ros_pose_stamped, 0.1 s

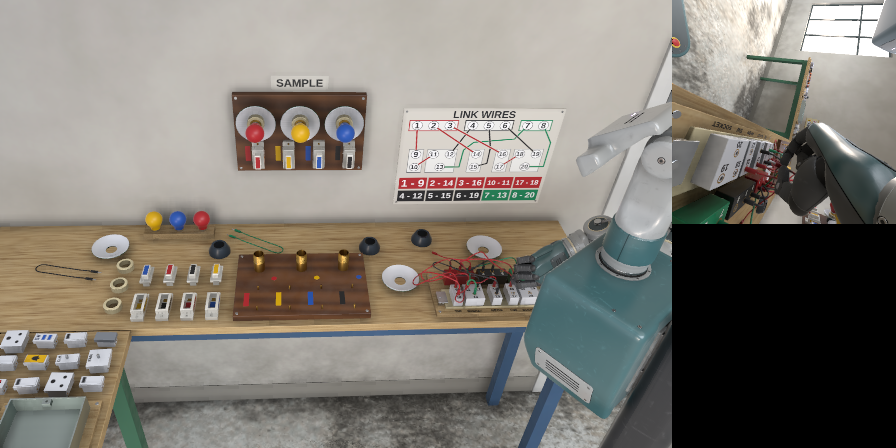R 335 -235 945, 78 26 -57, -32 95 0, 0, tips 17 38 107, 19 52 109, 7 45 62, -10 44 55, -22 43 51. Base. Camera -173 772 1916, 59 -51 -63, -63 -77 3
pose: {position: {x: 0.3349, y: -0.2351, z: 0.9452}, orientation: {x: -0.143, y: 0.875, z: 0.074, w: 0.457}}
gripper: {position: 0.0000}
thumb: {thumb_x: 0.0170, thumb_y: 0.0381, thumb_z: 0.1071}
index: {index_x: 0.0193, index_y: 0.0523, index_z: 0.1093}
middle: {middle_x: 0.0068, middle_y: 0.0455, middle_z: 0.0616}
ring: {ring_x: -0.0099, ring_y: 0.0439, ring_z: 0.0550}
little: {little_x: -0.0223, little_y: 0.0426, little_z: 0.0506}
base: {forward: 0.0000, left: 0.0000, turn_left: 0.000}

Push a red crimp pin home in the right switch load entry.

pose: {position: {x: 0.3321, y: -0.2335, z: 0.9360}, orientation: {x: -0.143, y: 0.871, z: 0.074, w: 0.465}}
thumb: {thumb_x: 0.0199, thumb_y: 0.0534, thumb_z: 0.0980}
index: {index_x: 0.0219, index_y: 0.0373, index_z: 0.0982}
middle: {middle_x: 0.0067, middle_y: 0.0455, middle_z: 0.0615}
ring: {ring_x: -0.0100, ring_y: 0.0440, ring_z: 0.0547}
little: {little_x: -0.0219, little_y: 0.0425, little_z: 0.0508}
base: {forward: 0.0002, left: 0.0000, turn_left: 0.000}
